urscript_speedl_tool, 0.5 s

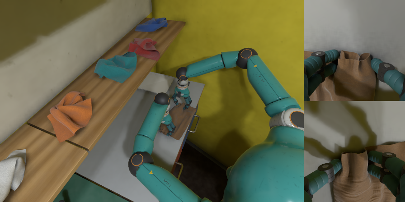R 120 822 761, 0 100 -1, 85 -1 -53, 38, tips 0 -27 146, 12 28 146, -12 27 147. L 5 822 578, 1 100 0, -85 1 52, 47, tips 0 32 145, 12 -30 147, -12 -34 147. Base. Camera 1659, -5 71 70, 100 7 0

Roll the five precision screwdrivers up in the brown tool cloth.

speedl(in_tool([0.000, 0.000, 0.000, 0.00, 0.00, 0.00]), a=5) # right
rq_move(211) # right
set_thumb([0.000, 0.013, 0.000]) # right
set_index([0.000, -0.011, 0.000]) # right
set_middle([0.000, -0.013, 0.000]) # right
speedl(in_tool([0.000, 0.000, 0.000, 0.00, 0.00, 0.00]), a=5) # left
rq_move(194) # left
set_thumb([0.000, -0.015, 0.000]) # left
set_index([0.000, 0.014, 0.000]) # left
set_middle([0.000, 0.011, 0.000]) # left
set_base([0.000, 0.000, 0.000])
